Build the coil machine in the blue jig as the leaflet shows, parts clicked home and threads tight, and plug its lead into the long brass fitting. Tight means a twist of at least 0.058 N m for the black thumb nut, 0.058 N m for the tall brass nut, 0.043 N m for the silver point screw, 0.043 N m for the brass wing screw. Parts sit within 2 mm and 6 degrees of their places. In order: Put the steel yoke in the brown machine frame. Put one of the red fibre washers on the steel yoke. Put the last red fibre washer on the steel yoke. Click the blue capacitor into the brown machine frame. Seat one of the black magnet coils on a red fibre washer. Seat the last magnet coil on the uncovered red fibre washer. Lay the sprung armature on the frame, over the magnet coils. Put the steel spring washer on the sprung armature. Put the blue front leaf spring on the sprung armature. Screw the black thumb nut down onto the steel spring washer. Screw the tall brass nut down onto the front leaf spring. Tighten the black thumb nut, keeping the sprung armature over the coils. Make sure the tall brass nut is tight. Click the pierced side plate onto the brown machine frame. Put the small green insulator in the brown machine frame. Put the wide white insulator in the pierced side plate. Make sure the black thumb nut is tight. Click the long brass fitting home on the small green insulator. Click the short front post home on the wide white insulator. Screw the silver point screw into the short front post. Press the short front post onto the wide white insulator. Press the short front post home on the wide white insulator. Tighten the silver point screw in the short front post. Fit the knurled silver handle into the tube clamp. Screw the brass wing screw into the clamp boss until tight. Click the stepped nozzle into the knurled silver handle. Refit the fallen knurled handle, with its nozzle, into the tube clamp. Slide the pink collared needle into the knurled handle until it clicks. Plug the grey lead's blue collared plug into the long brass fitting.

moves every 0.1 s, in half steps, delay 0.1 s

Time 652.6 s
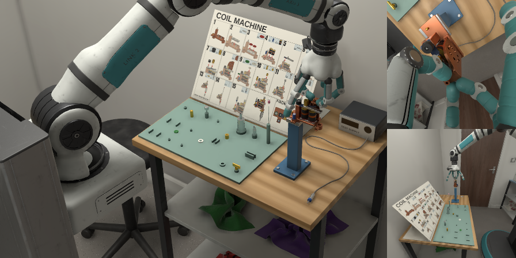C536 R566731585492600500576506435013t500486632i589471645m507513633r493513633l411471645e488628541

Rt500496499m501503499r499503499
R498500498i503499499m502502500r498503500l497499499
Rt500498500i512496493r498502500l488496493
Rt500499501i513496492m502500501r498500500l483494489
Ri513496492r498500500l484495489
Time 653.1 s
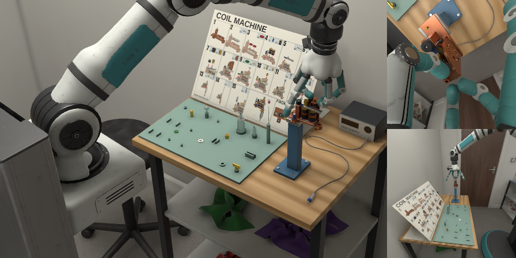C536 R566731585493600500576505435020t500482632i598468640m509515632r491516633l401468640e488627541

Ri512496492l488496491
Ri510497492m501500500r499500500l492497494
Ri506498494l495498496
hold
R494486500t500499500m501501500
R486466507500498500500
